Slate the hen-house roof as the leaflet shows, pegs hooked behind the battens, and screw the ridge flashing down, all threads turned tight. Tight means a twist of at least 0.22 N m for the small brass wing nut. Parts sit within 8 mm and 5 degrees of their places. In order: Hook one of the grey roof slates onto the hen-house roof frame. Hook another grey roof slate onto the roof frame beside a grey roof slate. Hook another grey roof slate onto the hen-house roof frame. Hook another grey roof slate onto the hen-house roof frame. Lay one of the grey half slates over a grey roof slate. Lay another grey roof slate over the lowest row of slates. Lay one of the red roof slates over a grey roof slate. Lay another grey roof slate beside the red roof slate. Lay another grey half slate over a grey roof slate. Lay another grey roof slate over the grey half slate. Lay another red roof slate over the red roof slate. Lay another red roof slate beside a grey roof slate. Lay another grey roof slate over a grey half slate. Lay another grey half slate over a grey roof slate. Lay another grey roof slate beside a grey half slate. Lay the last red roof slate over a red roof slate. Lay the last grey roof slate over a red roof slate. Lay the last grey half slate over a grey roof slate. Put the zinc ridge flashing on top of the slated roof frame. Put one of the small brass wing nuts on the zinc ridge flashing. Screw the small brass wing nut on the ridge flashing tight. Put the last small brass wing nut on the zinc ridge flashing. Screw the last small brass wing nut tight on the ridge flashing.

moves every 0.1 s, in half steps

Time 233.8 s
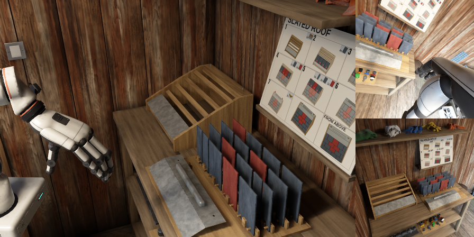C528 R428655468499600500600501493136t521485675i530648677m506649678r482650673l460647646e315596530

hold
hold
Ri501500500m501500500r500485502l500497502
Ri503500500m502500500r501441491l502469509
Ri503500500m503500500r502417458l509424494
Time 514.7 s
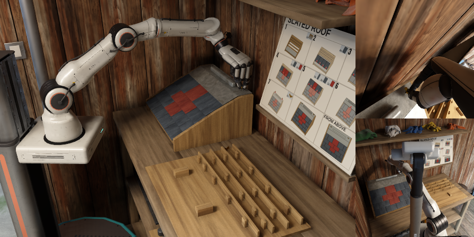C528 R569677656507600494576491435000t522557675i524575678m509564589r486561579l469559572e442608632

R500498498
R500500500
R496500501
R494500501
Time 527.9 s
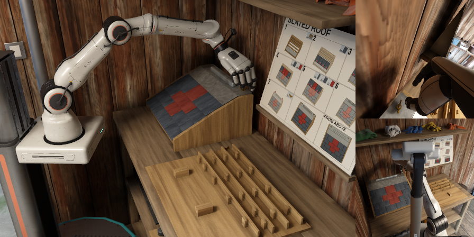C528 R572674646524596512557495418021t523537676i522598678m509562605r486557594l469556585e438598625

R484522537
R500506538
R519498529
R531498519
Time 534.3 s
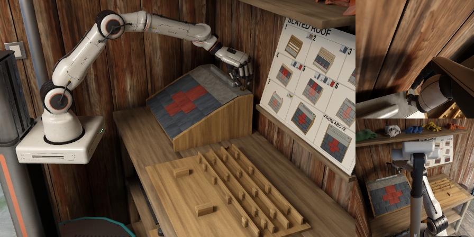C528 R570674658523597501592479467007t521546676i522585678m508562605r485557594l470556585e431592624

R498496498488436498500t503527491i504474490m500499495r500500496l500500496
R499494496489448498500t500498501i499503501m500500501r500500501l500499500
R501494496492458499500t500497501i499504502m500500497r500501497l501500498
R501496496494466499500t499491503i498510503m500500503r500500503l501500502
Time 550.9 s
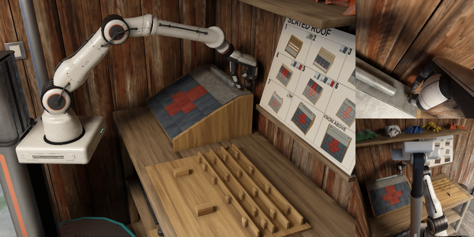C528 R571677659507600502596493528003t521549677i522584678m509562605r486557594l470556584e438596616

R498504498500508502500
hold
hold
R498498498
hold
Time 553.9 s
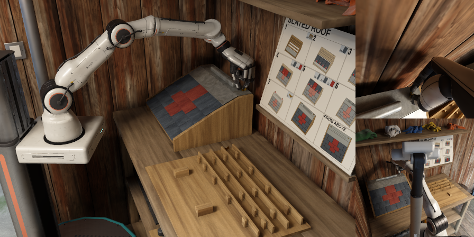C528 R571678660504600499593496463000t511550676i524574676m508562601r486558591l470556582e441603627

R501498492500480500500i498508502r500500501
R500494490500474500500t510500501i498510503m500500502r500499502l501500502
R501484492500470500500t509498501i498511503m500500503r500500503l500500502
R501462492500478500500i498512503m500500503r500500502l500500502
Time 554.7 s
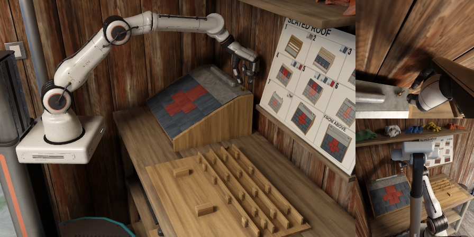C528 R572669650500600496600499496005t522547677i522585678m509562606r486558593l469556584e439597619

R505500392491478508500t499500500
R493516396493476507500
R485530407495472509500
R472550429498468511500
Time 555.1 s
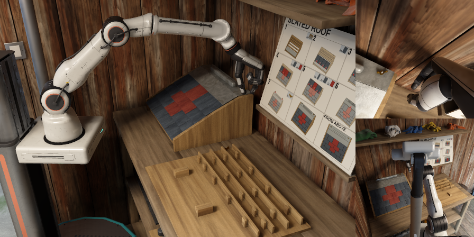C528 R571673628496599489599506516005t521548677i522585678m509562606r486558593l469556584e440596609

R462566453500468510500
R450578467502468512500
R445576474504468514500
R443572475506468515500
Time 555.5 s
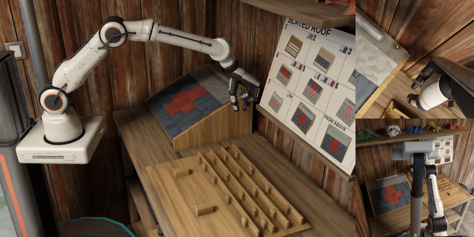C528 R561689620490599488591514540005t521548677i522585678m509562606r486558593l469556584e439595603

R444566477508468515500
R450556478508468513500
R460544480508466509500
R473534484507466507500
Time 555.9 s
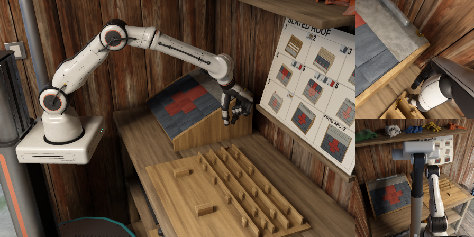C528 R550702615484598490576519562005t521548677i522585678m509562606r486558593l469556584e441597598

R483528484507466505500
R490524487506464501500
R496520486506464499500
R500514490504466499500
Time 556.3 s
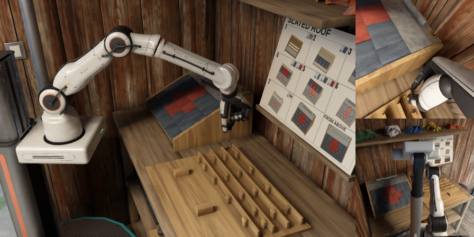C528 R548707613486599490556516581005t521548677i522585678m509562606r486558593l469556584e446603595

R503512491504466497500
R503510491506466497500
R501508492508466497500
R499508494508466497500
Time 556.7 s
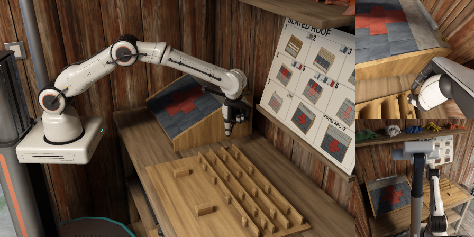C528 R549710611491599491533511594005t521548677i522585678m509562606r486558593l469556584e451610592

R499506496508466497500
R497504496508466497500
R495506497508468497500
R496522499508470497500
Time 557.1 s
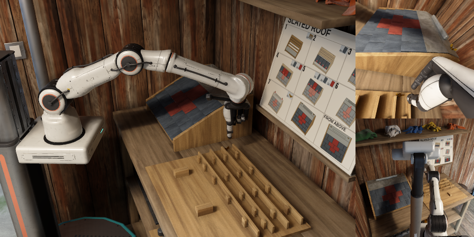C528 R550711611497600495507505600005t521548677i522585678m509562606r486558593l469556584e455619591

R498538498508476497500
R498544498506478497500
R496538499506482497500
R496522501504490499500
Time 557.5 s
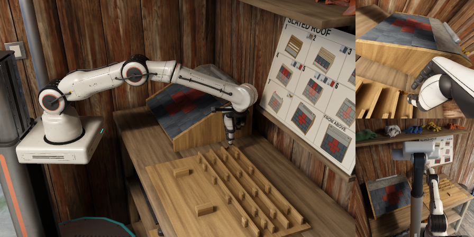C528 R550720611500600500490500599005t521548677i522585678m509562606r486558593l469556584e459629590

hold
hold
hold
R498498498
R496502499
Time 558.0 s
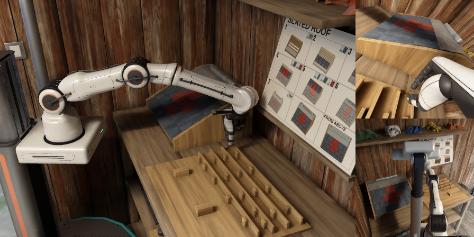C528 R550721611499600500489499599005t521548677i522585678m509562606r486558593l469556584e460631589

R494506499
R494508501
R494508501
R494510499
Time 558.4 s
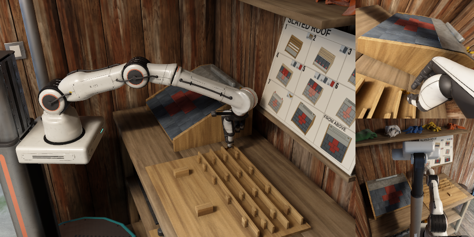C528 R549723611499600500489500599005t521548677i522585678m509562606r486558593l469556584e459630589

R494508499
R496508499
R498508498
R496510499
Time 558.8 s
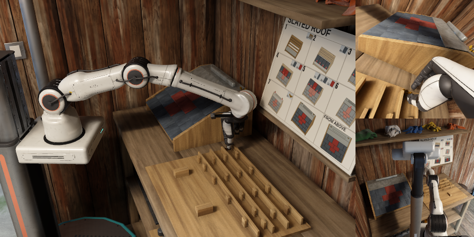C528 R548726611499600500489499599005t521548677i522585678m509562606r486558593l469556584e460631589

R496510501
R496510501
R498508498
R498506498
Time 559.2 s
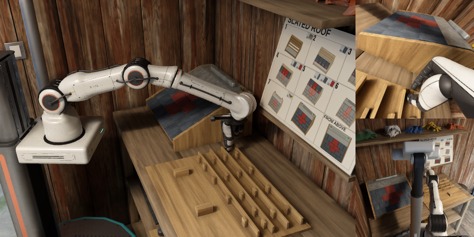C528 R548728611499600500489500599005t521548677i522585678m509562606r486558593l469556584e460631589

R498506500
R498506500
R498498498
hold
R498498500
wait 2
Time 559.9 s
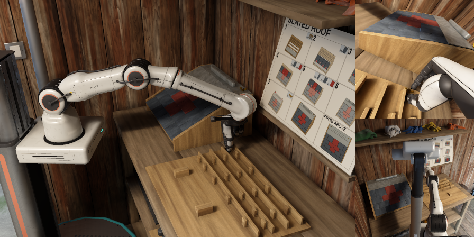C528 R548729611499600500489500599005t521547677i522585678m509562606r486558593l469556584e460632589

hold
Rt500504500i500497500
Rt500506500i500496500
Ri500495500
Rt500505500i501495500
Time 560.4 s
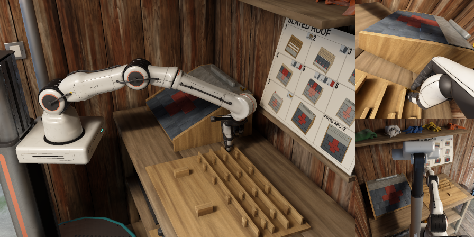C528 R548729611499600500489500599000t521553677i523581678m509562605r486558593l469556584e460632589

Rt500505500i501495500
Rt500505500i501495500
Rt500505500i500495500
Rt501508497i501492497m500500499r500500499
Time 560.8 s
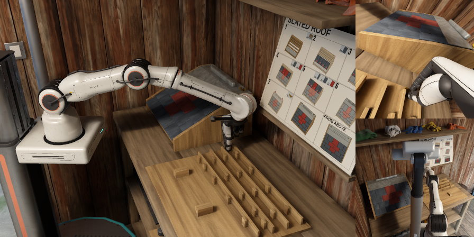C528 R548728611499600500489500599000t521556678i523577679m509562605r486558593l469556584e460632589

Rt502521491i503480491m500500496r500500496l501500497
Rt504532485i506469484m500500495l501501496
Rt504533485i506468484m500500495r500500496
R496494499m500500495r500500496l501501496
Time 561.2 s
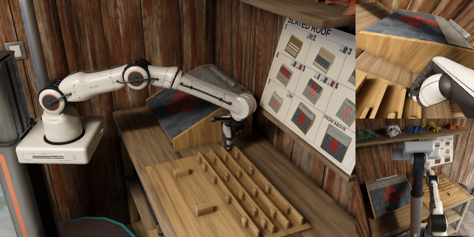C528 R548729611499600500489500599000t521558676i524576678m509562600r486558589l470557580e460632589

R496484499m500500496r500500496
R498468500m501500496r500501496l500501497
R498442500i505468484m501500496r500501496l500501497
R498418500498504500500m500500496r499501496l500501497
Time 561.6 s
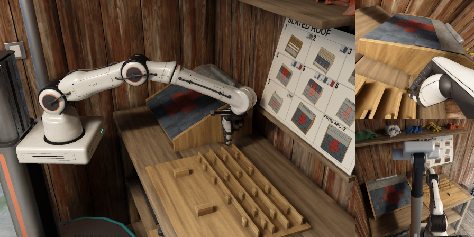C528 R548719611500600500489500599000t521558676i524576678m509562594r486558584l470558576e459628589

R501402496497514505500m500500496r499501496l500501497
R503396495496522511500m500501496l500501497
R505394493496526511500
R507392495495528509500m500502498r500502498
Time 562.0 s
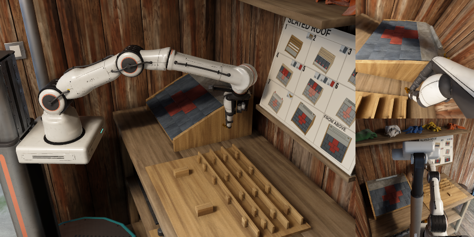C528 R549697610493600498506503600000t521558676i524576678m509563590r486559580l469559573e455619590

R507394503493528509500
R509398517491528509500
R508404539491528508500
R507416558491526506500
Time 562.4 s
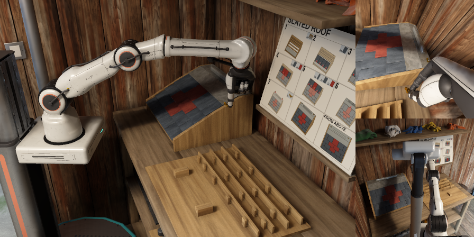C528 R551675615486599494528510596000t521558676i524576678m509564589r486560579l469559572e453614593

R504430576491524506500
R502444589491524506500
R501458595490524504500
R498466600490522504500
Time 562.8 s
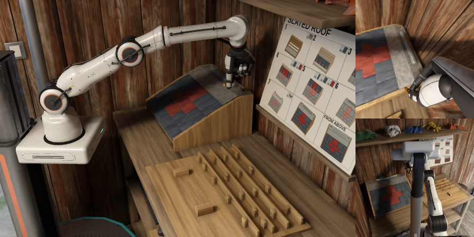C528 R552664635480597490544519588000t521558676i524576678m509564589r486560579l469559572e453613602

R494474604492522501500
R494482604492522501500
R490484603494522499500
R489490605493522497500t505532486
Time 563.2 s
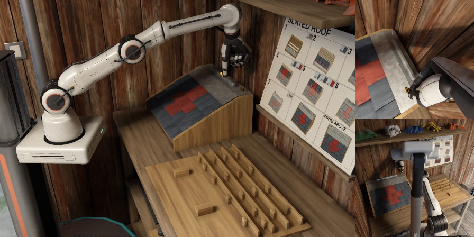C528 R551660658476596487558525577000t521558676i524576678m509564589r486560579l469559572e452615615

R486488602493522495500
R484490604495522495500
R482490602497522492500
R480490600498522490500
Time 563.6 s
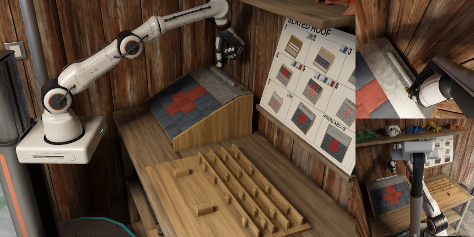C528 R547659682478597487572526565000t521558676i524576678m509564589r486560579l469559572e449614626

R478490601500522488500
R478492601502522488500
R478494601504520485500
R480498600505520483500
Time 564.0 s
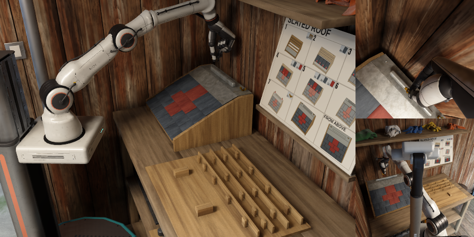C528 R543658705485598491583518552000t521558676i524576678m509564589r486560579l469559572e441610636

R484502600507518481500
R486504602507518481500
R486510600509516480500
R487516597511514478500
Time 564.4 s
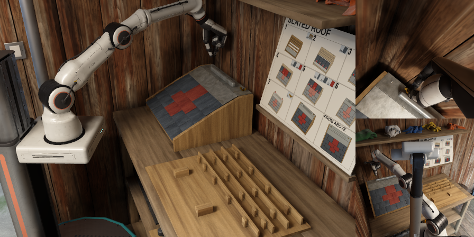C528 R541660728498600497591503541000t521558676i524576678m509564589r486560579l469559572e435610646

R489524581511516478500
R491536560509516482500
R495542529506508489500
R497540507503502495500
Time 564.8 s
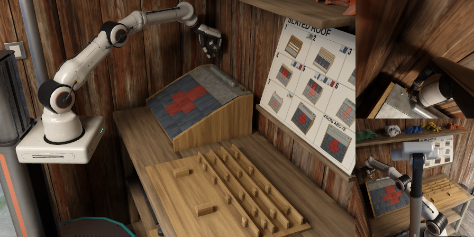C528 R540668740508600502594492533000t521558676i524576678m509564589r486560579l469559572e430609651

R499522496t506532486
hold
hold
hold
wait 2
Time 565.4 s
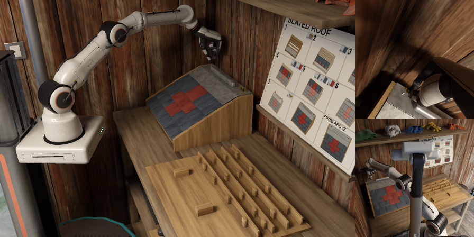C528 R540670739508600502594492533000t522558676i524576678m509564589r486560579l469559572e430609651

R499498494
hold
hold
hold
R496498499
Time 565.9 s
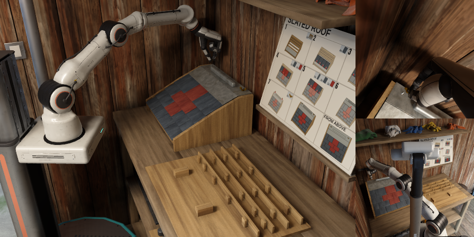C528 R541670739508600502594492533000t522558676i524576678m509564589r486560579l469559572e430608651

R494502501
R492506501
R492506501
R492504503
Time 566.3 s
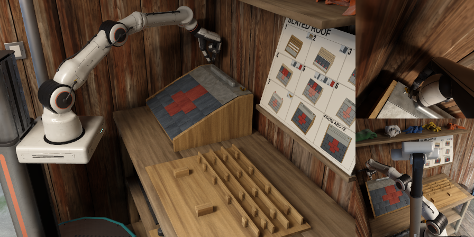C528 R540672740508600502594492533000t522558676i524576678m509564589r486560579l469559572e430608651

R492504503
R494508501
R498508498
R502506498
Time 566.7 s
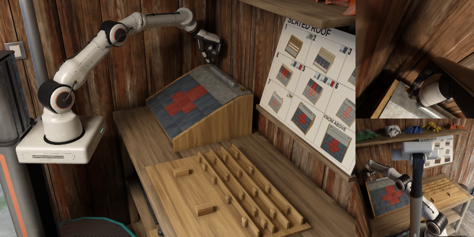C528 R539674740508600502594492533000t522558676i524576678m509564589r486560579l469559572e430609651

R504506497
R503506495
R503506495
R502504498
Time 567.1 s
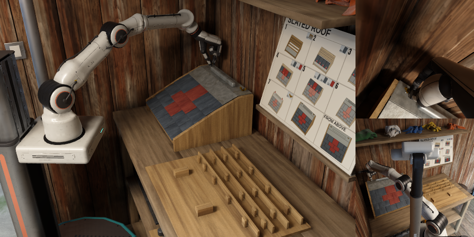C528 R541676740508600502594492533000t522558676i524576678m509564589r486560579l469559572e431610651

R498506498
R496508499
R498496498
R496496499
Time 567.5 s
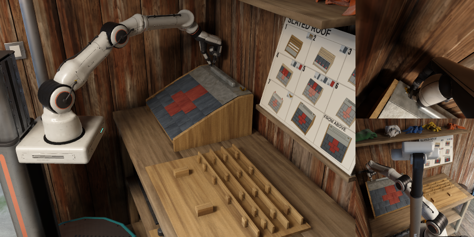C528 R541676740508600503594492533000t522558676i524576678m509564589r486560579l469559572e431610652

hold
hold
hold
hold
R496500501
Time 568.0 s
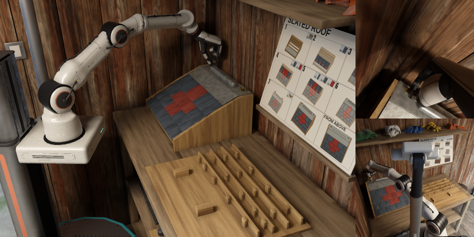C528 R541676740508600502594492533000t522558676i524576678m509564589r486560579l469559572e431610651

R494500503
R492500499
Rt507531486
R493500495
